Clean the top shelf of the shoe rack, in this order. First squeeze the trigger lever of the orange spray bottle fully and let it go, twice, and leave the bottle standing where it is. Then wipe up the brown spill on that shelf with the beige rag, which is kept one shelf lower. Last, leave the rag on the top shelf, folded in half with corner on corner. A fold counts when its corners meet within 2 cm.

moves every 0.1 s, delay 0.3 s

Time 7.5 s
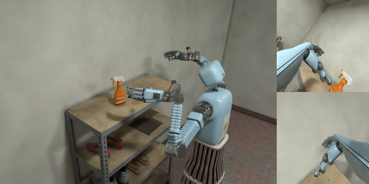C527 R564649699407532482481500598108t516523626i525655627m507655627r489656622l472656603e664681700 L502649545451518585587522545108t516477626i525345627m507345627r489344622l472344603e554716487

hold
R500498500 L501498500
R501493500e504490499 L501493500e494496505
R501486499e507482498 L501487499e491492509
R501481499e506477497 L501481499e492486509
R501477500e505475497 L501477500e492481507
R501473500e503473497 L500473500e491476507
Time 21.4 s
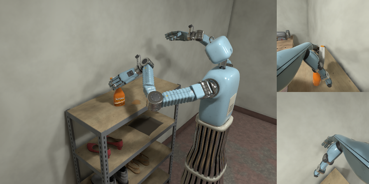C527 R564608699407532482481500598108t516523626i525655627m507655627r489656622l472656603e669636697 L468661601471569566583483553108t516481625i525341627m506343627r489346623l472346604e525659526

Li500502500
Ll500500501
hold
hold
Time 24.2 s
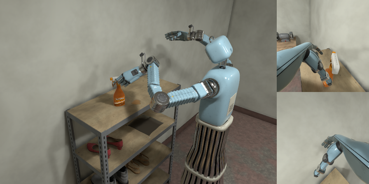C527 R564608699407532482481500598108t516523626i525655627m507655627r489656622l472656603e670636697 L475653586471569566583483553075t516478627i516345627m506428589r489433583l479436588e531652511

Ri499500500m500497501 Lt500500499r501500497l501500497
Ri497500500m499472501r499486504l500496503 Ll501500497
Ri494500500m499439489r499447499l502470515
Ri493500500m500428467r501419473l507425506
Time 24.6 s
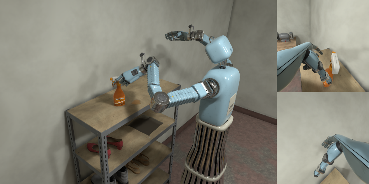C527 R564608699407532482481500598108t516523626i525655627m507655627r489656622l472656603e670636697 L475653586471569566583483553071t516475627i516345627m507431581r490437574l479440565e531652511

Rm501448460r501429450l508414470
Ri497500500r502464459l506443445
Rr501490476l501482459 Lt500503500
Rm500497492l501498485
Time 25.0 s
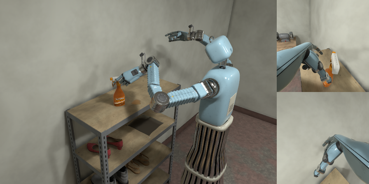C527 R564608699407532482481500598078t516522627i517655627m506577598r489573597l478579608e670636697 L475653586471569566583483553069t516474627i516345627m507431581r491437571l479440563e531652511

Rm500498494r501500496l502500497
Rr501499497l501500497 Lt500501500
R500500500t500502500i500497500l501501496 Lt500499500i500503500
R499511498498496502500t500508502i500488500 L502502496500502500500t500492501i500513500
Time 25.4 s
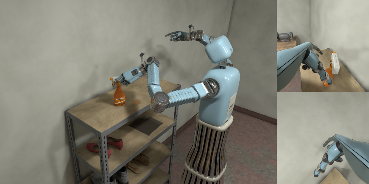C527 R564608699407532482481500598073t516523627i516655627m507569583r490564574l479560567e670636697 L475653586471569566583483553072t516477627i516345627m507431581r491437571l479440563e531652511

R498527494494491503500t500510502i500488500 L505505491499503500500t500490501
R502538489490488501500t500510500i500488500 L509508486498504500500t500490500i500512500
R506545484487486498500t500512499i500488500 L511510482498506499500t500487500i500513500
R509546481484487495500t500510499i500488500 L512512480497507499500i500513500
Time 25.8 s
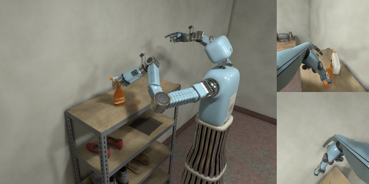C527 R563613698408529474474504597061t516530628i516645627m507569582r491563572l479561563e673640697 L476655584473569567584484551060t516470627i516356627m507431581r491437571l479440563e533652508

R511545479482489492500t500506500i500488500 L512514480497507499500i500512500
R512543479481491491500t500504498i500488500 L512515481497507498500i500512500
R513541481480494492500t500504499i500488500 L512516481496508498500t500496498i500505500
R514538482479496492500t500509500i500495500 L512516481496507498500t500491500i500505500
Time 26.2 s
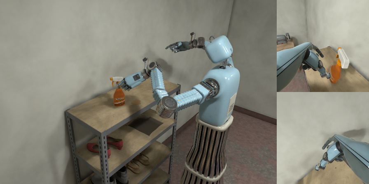C527 R566631690415526454459524588045t516539630i516632627m507569582r491563572l480561563e683645695 L481659577479572566588485544043t516461630i516370627m507431581r491437571l479440563e539653499

R514536482478498491500t500512500i500496500 L512516481496507498500t500488500i500504500
R513535482479500491500t500512500 L512516482496507498500t500488500
R513533483479501492500t500504500i500499500 L512518483495507497500t499496500i500501500
R513532485479502492500i500497500m500499498r499500498l501500498 L512518484495508497500t499499500i500504500m500501498r499500498l501500498
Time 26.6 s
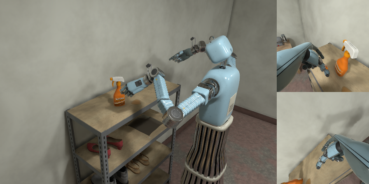C527 R572648681422518440457555572031t516547628i516620627m507569582r491563572l480561563e692648693 L486666569489575565592484535032t517453628i516379627m507431582r491437571l479440563e547663491

R513530485479503492500t499505499i500500501m500499500r499500500l501500500 L513518486496508497500t499495499i500501500m500501500r499500500l501500500
R512529485479504492500t499505500i500501500 L513519486496508498500t499495499
R512528486479505492500t499505500i500501500 L513520487495508498500t499495499r500500501
R512527487480506492500t499500500i500498499m501499499r500501499l501500500 L512521488495508497500t499498500i500499500
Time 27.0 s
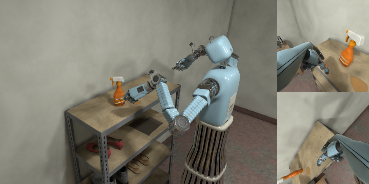C527 R579664672422506438468582547022t517554628i516617627m507569581r490563571l480561562e698652690 L493675560500580560596482523022t517446628i516383627m507430581r491437571l479440562e557676485

R511526487480506492500t499500500i500499500m501500500r500501500 L512521489495508497500t499499500
R511525487480507492500t499501500i500498500m500500499 L513522490495508498500
R511525488480507492500t499500499i500501500m500499500 L513522491495507498500
R510524489481507492500t499501500i500499500m500499499 L513522493495508498500
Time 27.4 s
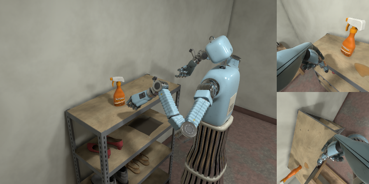C527 R583674667417497444480595524019t517557628i516617627m507569582r490563571l479561563e701655688 L498684555509584554597480514018t517441627i516382627m507430582r491437572l479440563e564681483

R510523489481507491500t499502500i500502500m500499500 L513523494495508498500
R509522489481508491500i500501500 L512524495495508498500
R509521490481508491500 L512524497495508499500
R509521490481508491500 L512524498495508499500
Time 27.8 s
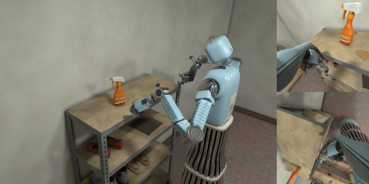C527 R588686662410492457495600492019t517558628i516617627m507569581r491563572l480561563e704659686 L505695550519588545598478502019t517441628i516382627m507430582r491437572l479440563e575686480

R508520491481508491500 L512525499495508499500
R507520492481508491500 L512525501495508500500
R507520492481509491500 L511525503495508500500
R507519492481509490500 L510525505496509500500
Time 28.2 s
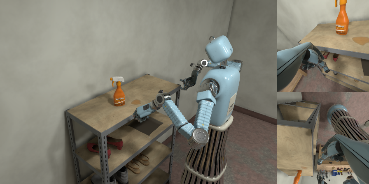C527 R591694659405493470504594466019t517558628i516618627m506569582r491563572l480561563e706662684 L510705549524590536597477493019t517441628i516382627m507430582r491437572l479440563e580688479

R507518492482509490500 L509526505496509501500
R506518493482509490500 L509525507495508502500
R505518494482509491500 L509525509495508502500
R504518494482509491500 L508525511496508502500
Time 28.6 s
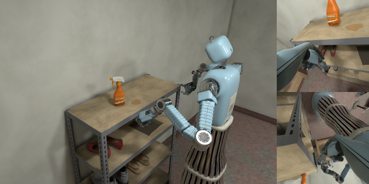C527 R594705655401502486510577437019t517558628i516618627m506569582r491563572l480561563e708668682 L515718550528593525595476480019t517441628i516382627m507430582r491437572l479440563e587691478

R504517495482509490500 L507525512496508502500
R503516494482510490500 L506524514496508503500
R502517495483510490500 L505523515496508503500
R502516496483510490500 L504522516496508503500
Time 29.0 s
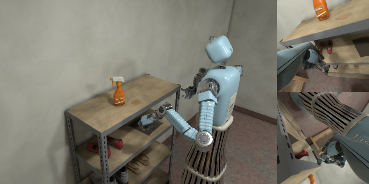C527 R596713653401514498509554417019t517558628i516618627m506569582r491563572l480561563e709673680 L519729555528595514593477470019t517441628i516382627m507430582r491437572l479440563e589694480

R502516497483511490500 L504522517497508504500
R501516497483511490500 L503521519497508504500
R499516498484511490500 L503520520497508504500
R498516499484512490500 L502519520497508505500
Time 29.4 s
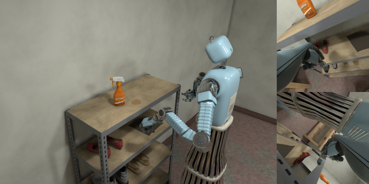C527 R597721652405530508501529404019t517558628i516618627m506569582r491563572l480561563e709678678 L520739561524597505589480460019t517441628i516382627m507430582r491437572l479440563e588698483

R498515499484513490500 L501519521497508505500
R498515499485513490500 L501518522497508505500
R496516500486514490500 L501517522497508505500
R495515500486515490500 L501517523497507505500
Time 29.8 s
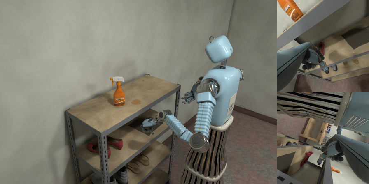C527 R596729652413547516485505401019t517558628i516618627m506569582r491563572l480561563e709682676 L521748570518598498585483450019t517441628i516382627m507430582r491437572l479440563e585703488

R494514500486516491500 L500516524497507506500
R493514501487516491500 L500515524498507506500
R493515502489517491500 L500514524498507505500
R491514502490518491500 L500514524497508506500
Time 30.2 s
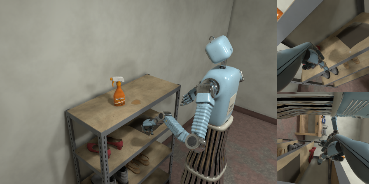C527 R595737652426564522462488408019t517558628i516618627m506569582r491563572l480561563e709685674 L521756580509599491580487441019t517441628i516382627m507430582r491437572l479440563e582709495

R490513502490518492500 L500514525497508506500
R488514503491519492500 L501513525498507506500
R487514503493520492500 L501512525498507506500
R486512503494520493500 L502513526498507506500
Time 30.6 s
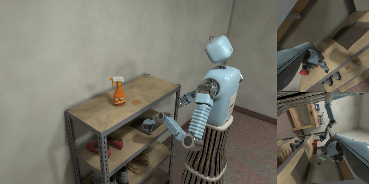C527 R592743653441576527440481422019t517558628i516618627m506569582r491563572l480561563e708685675 L520762589500599486574491434019t517441628i516382627m507430582r491437572l479440563e581713501

R485512504495520494500 L502512526498507506500
R485513505496521493500 L502511526498507506500
R485514505497521493500 L503511526498507506500
R483515504499521493500 L504511526498506506500
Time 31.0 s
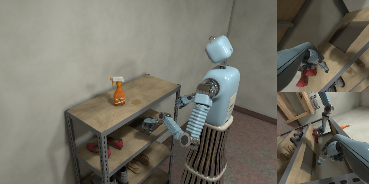C527 R586751655461586534415481451019t517558628i516618627m506569582r491563572l480561563e694680686 L520768602488598483566495425019t517441628i516382627m507430582r491437572l479440563e579719511

R481515504500522494500 L505510526498506507500
R479515504501522495500 L506510525497507507500
R477516505503522495500 L507510525497507506500e497506519
R473519506504522495500 L508510525498506506500e498506519
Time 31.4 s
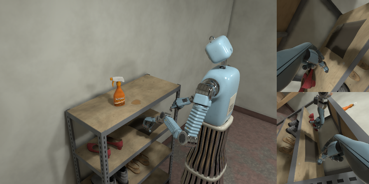C527 R579758658483590540402489482019t517558628i516618627m506569582r491563572l480561563e681689686 L521773614477595481559498419019t517441628i516382627m507430582r491437572l479440563e578723521

R469521506504522496500 L508510525498506506500
R464524506503519497500e453530472 L504511520498505504500
R460529506501515497500e452522472 L499512514499502503500
R461530508498508499500e462514478 L495513510500501501500
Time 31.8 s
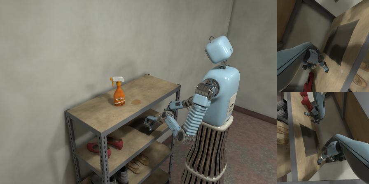C527 R569766661505589546401497516019t517558628i516618627m506569582r491563572l480561563e664705677 L524777625466592479551500414019t517441628i516382627m507430582r491437572l479440563e578726529

R467528509495502501500e475506487 L492513508
R476525511495499502500 L493511507
R482522511 L495509506
R489514508 L497506503
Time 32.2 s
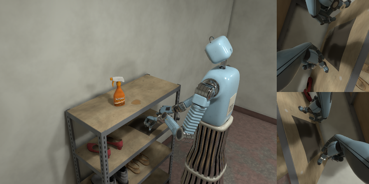C527 R554780664514589542405501530019t517558628i516618627m506569582r491563572l480561563e647712668 L522783630463591479549500413019t517441628i516382627m507430582r491437572l479440563e577727535

hold
hold
hold
R503509504 L503509502
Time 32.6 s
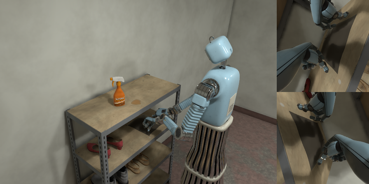C527 R549786667513591541404500529019t517558628i516618627m506569582r491563572l480561563e643712665 L520786632463591479549500413019t517441628i516382627m507430582r491437572l479440563e577727538

R506518508500499500500 L506518504
R506519507 L506519504
R504516505 L505516503
R502513502 L502512501
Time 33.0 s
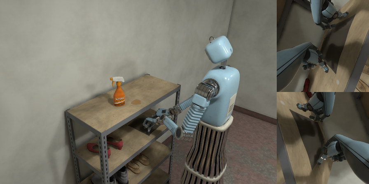C527 R550790669512591541404500528019t517558628i516618627m506569582r491563572l480561563e644713665 L522790633463591479549500413019t517441628i516382627m507430582r491437572l479440563e578727540

R500510500 L501509500
L500505499500499500500
Rt500502500 L500505499
R501505500 Lt499498500
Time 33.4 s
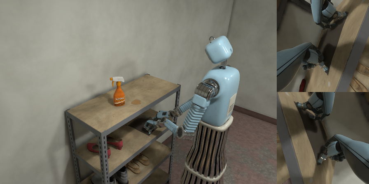C527 R551795670512590541404500528019t516558628i516617627m506569582r491563572l480561563e644715663 L523795634463591479549500413018t517441628i516382627m507430582r491437572l479440563e580728542

Rt501503499i501501501 Li500499501
Rt500505499i500495501 Lt499495499i500505501
R500503500 L499503499
R499502500t500505499 L498501500t500495499
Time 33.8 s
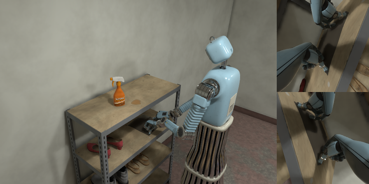C527 R551795670512590541404500528019t516558627i516618627m506569582r491563572l480561563e644715662 L523795634463590479549500413018t516441628i516382627m507430582r491437572l479440563e581728543

R499501501t500505499i501494500 L498501500t500495499i501505500
Rt500505499i501494500 L499501500t499495499i500505500
R499502501t499505502i501494500 L499501500t499495500i500505500
Rt499505500i500495500 L499501501t499495501i500505500
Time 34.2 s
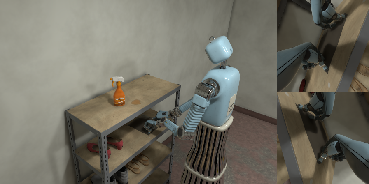C527 R550795670511591541404500528010t517565627i515614627m506569581r491563572l480561563e644715662 L522795634463591479549500413011t517436627i516386627m507430582r491437572l479440563e581728543

R499502500t499506499i500495500 L499501501t499495500i500505500
R499502501i500495500 L499501501t499494499i501505500
R499502501i501495500 L498501502i501505500
R499502500i501495500 Li501505500
